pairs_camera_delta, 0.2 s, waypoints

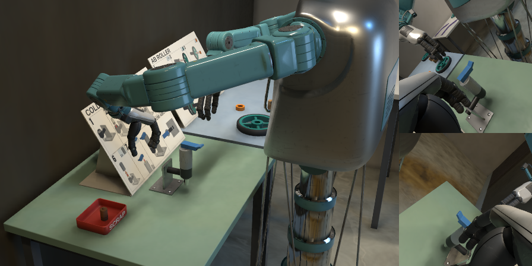R 34 -62 1627, 1 90 44, -44 40 -80, 37, tips 15 21 124, 21 72 125, 4 73 126. L -154 41 1455, 1 90 44, -70 32 -64, 51, tips 15 -14 124, 21 -80 125, 4 -80 125. Base. Camera 886, -1 -90 -44

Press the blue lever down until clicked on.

done
